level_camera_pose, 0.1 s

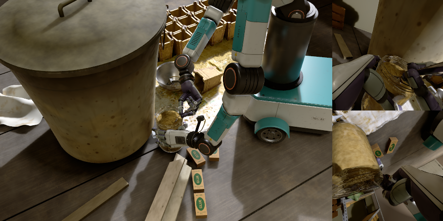R 21 994 924, -42 2 -91, 72 61 -33, 0, tips 15 41 120, 24 54 121, 6 55 122, -8 29 64, -17 31 56. L -36 1078 932, -24 43 87, 96 0 27, 93, tips 11 16 119, 22 -114 112, 4 -102 122, -12 -97 119, -28 -112 91. Camera 1204, -3 72 69, 100 4 0
R505749481458502409572561467000t500500500i500500500m500500500r500500500l500500500 L491769483476543587596500527093t500500500i500500500m500500500r500500500l500500500

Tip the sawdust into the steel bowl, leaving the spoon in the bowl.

R506749481463500407565572474000t501510495i499495498m499495498r500500499l500500501 L491770483476543587596500527093t499497501i500499500m500501500r500504501
